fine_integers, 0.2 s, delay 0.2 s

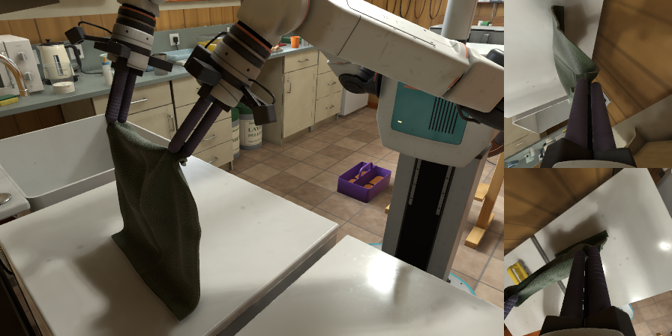R 846 -322 289, 41 -4 -91, 23 -96 15, 9. L 844 -120 288, 51 -35 -79, 85 34 40, 9. Camera 1100 282 488, -63 -63 -46, -70 72 -2
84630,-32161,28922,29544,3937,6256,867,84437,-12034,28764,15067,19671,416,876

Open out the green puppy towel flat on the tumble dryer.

79021,-32333,24028,30797,4078,2092,427,78719,-12313,24049,16749,21834,-22,433
